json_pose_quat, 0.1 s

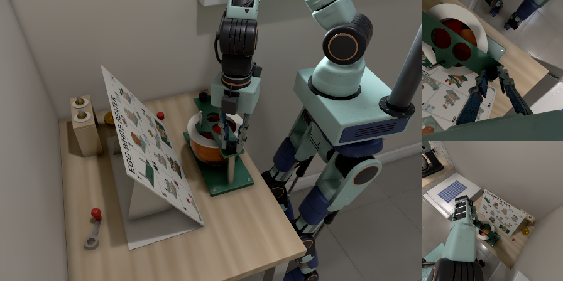R 377 137 170, 0 0 -100, -83 56 0, 24. Base. Camera 574 720 758, -17 -70 -69, -97 24 0
{"arm": {"position": [0.377, 0.137, 0.170], "rotation": [0.000, -0.467, 0.884, 0.000], "gripper": 0.024}, "base": [0.000, 0.000, 0.000]}

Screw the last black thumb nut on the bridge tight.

{"arm": {"position": [0.376, 0.137, 0.170], "rotation": [0.000, -0.256, 0.967, 0.000], "gripper": 0.000}}
